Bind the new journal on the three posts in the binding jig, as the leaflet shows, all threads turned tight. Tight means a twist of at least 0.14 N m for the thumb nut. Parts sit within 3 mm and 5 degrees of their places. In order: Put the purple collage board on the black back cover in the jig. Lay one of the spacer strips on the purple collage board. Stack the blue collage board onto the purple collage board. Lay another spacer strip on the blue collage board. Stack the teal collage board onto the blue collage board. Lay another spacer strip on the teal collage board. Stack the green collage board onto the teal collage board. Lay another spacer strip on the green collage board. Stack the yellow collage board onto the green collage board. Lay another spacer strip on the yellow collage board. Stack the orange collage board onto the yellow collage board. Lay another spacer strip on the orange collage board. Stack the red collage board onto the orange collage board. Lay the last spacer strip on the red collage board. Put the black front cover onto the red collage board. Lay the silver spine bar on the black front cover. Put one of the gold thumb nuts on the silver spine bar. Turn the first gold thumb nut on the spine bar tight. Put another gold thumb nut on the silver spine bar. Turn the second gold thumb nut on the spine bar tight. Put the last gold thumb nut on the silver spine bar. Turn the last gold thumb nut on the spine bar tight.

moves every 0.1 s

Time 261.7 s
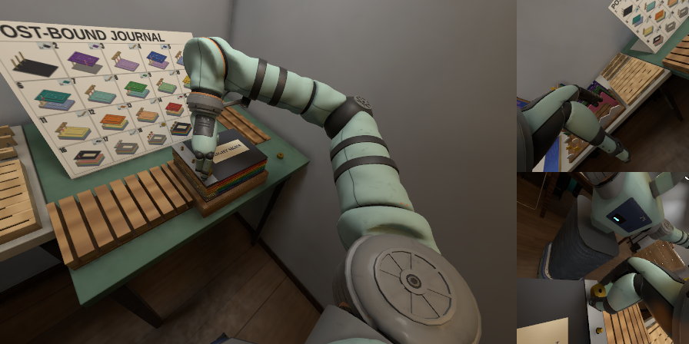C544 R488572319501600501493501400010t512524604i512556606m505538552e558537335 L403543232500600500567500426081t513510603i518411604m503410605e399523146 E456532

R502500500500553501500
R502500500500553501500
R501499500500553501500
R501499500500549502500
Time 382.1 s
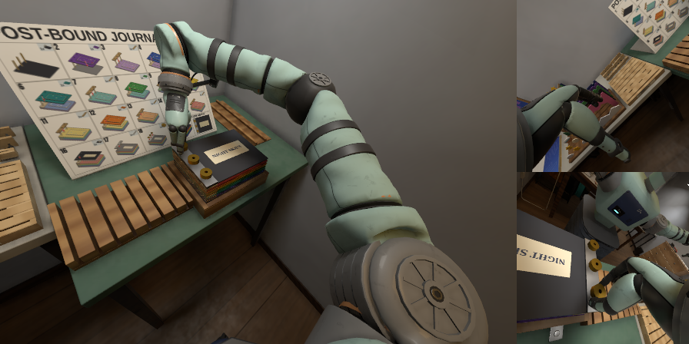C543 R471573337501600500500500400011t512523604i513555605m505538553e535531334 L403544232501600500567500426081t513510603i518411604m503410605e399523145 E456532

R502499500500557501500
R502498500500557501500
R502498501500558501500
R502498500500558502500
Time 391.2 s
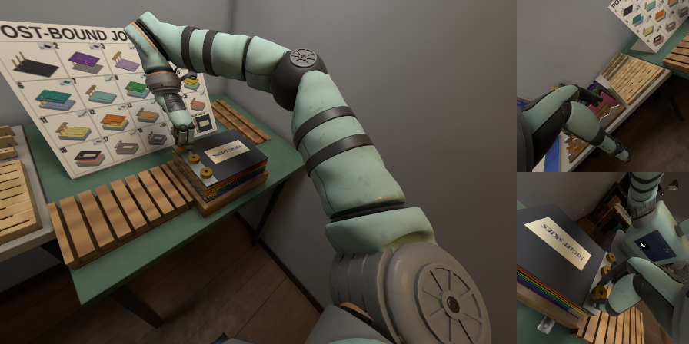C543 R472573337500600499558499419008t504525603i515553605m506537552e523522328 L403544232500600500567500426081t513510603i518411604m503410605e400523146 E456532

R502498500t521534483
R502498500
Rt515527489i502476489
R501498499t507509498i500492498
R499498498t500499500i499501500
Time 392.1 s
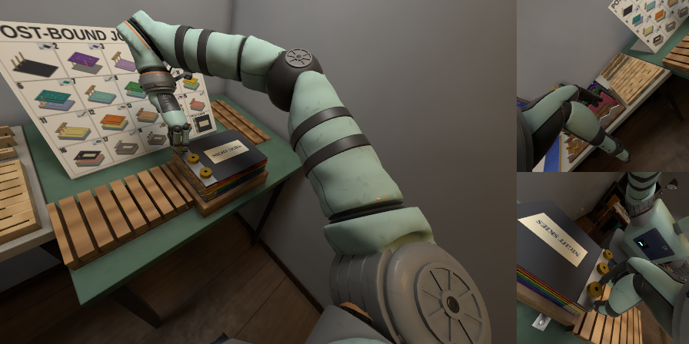C543 R469573336500600499558499419012t504522603i515556605m506537553e521523328 L403544232500600500567500426081t513510603i518411604m503410605e399523146 E456532

R495499495t505493501i499507500m500499505
R497499496t506495501i498505500m500500506
R499499497t506498501i499501500m500500505
R500499498m500500505
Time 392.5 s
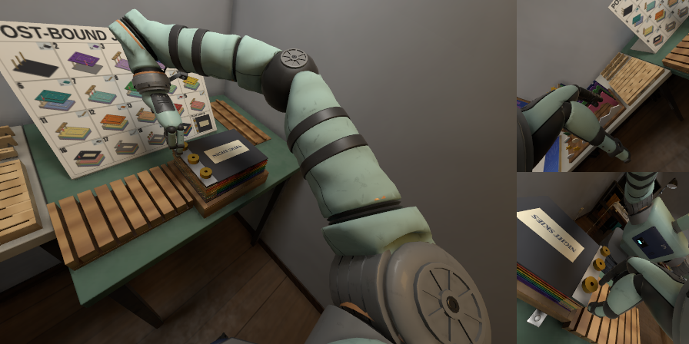C543 R468573334500600499558499419020t510516604i513562605m506537559e519523327 L403544232500600500567500426081t513510603i518411604m503410605e399523146 E456532

R500499498t503500500
hold
Ri499500500m500500501
hold
R502498499t500498500i499502500
R502495499i500502500
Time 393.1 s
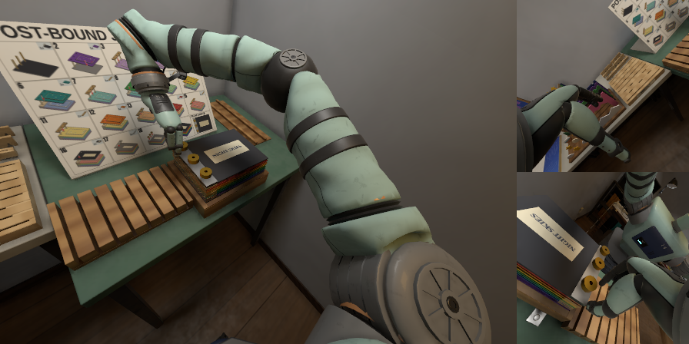C543 R467573334500600499558499419020t513516604i512561605m506537562e519523327 L403544232500600500567500426081t513510603i518411604m503410605e399523146 E456532

R502492499
R506485499
R513478498
R526475497
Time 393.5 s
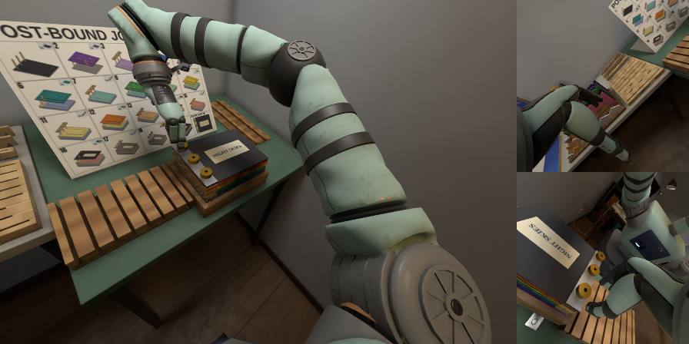C543 R470567334500600499558500419022t512515604i513563605m506537562e522519327 L403544232501600500567500426081t513510603i518411604m503410605e400523146 E456532

R537476495e534489507
R543477494
R544478494e539484500
R543478494e537481495
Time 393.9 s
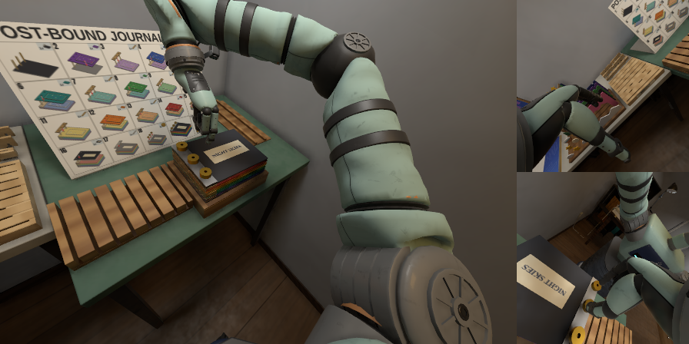C544 R486557332499600500558501419022t512515604i513563605m506537562e540513328 L403544232500600500567500426081t513510603i518411604m503410605e399523145 E456532

R541479494e535483493
R535485494e529489494
R527491495e521492494
R515496497
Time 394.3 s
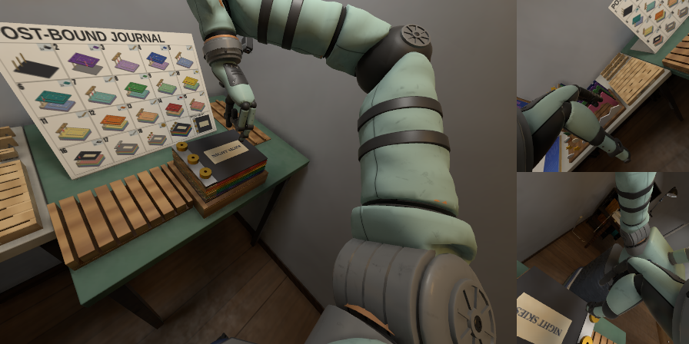C543 R501551330499600500558500419022t512515604i513563605m506537562e554507326 L403544232500600500567500426081t513510603i518411604m503410605e399523146 E456531

R505498498
hold
hold
hold
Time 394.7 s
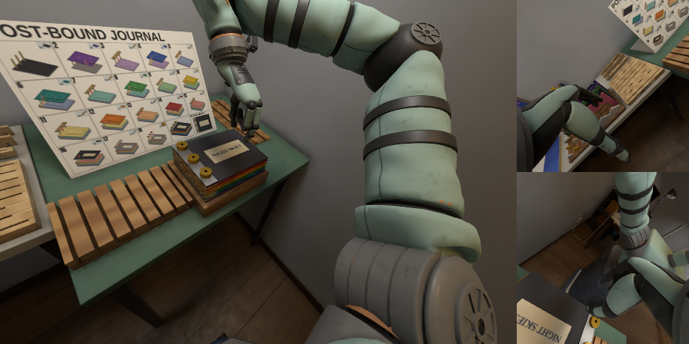C544 R503550329500600499558499419022t512515604i513563605m506537562e555507325 L403543232500600500567500426081t513510603i518411604m503410605e399523146 E456532

hold
hold
hold
hold
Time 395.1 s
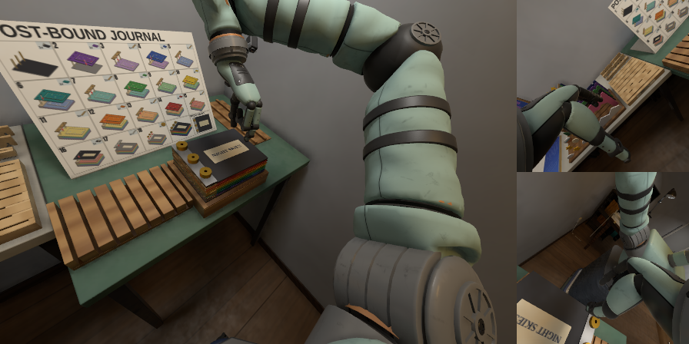C544 R503550329500600499558499419022t512515604i513563605m506537562e555507325 L403543232500600500567500426081t513510603i518411604m503410605e399523146 E456532

hold
hold
hold
hold
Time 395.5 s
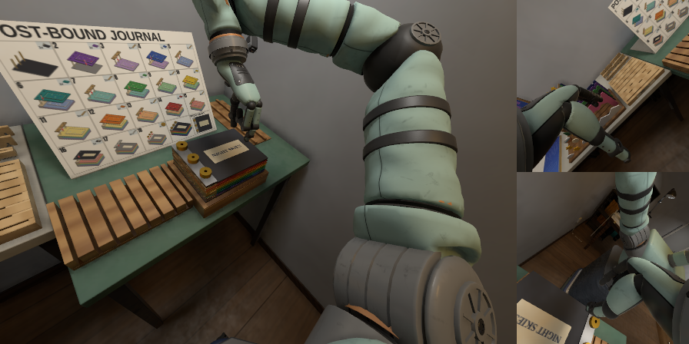C544 R503550329500600499558499419022t512515604i513563605m506537562e555507325 L403543232500600500567500426081t513510603i518411604m503410605e399523146 E456532

done
